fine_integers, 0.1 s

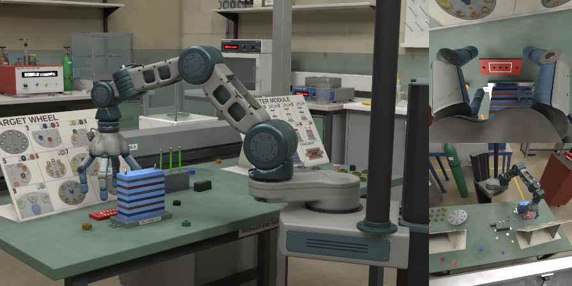R 664 44 935, 0 0 -100, -97 -24 0, 122, tips 0 -71 158, 70 0 157, 0 70 158, -70 0 158. Base. Camera -112 1550 1342, 30 -94 -16, -95 -30 1
66400,4417,93518,24704,-19387,-15,12197,0,-7075,15778,7048,0,15726,0,7021,15759,-7029,0,15751,0,0,0

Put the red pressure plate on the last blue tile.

66405,4426,91707,24716,-19368,-17,11469,0,-6675,15778,6248,0,15726,0,6321,15759,-6329,0,15751,23,-1,1
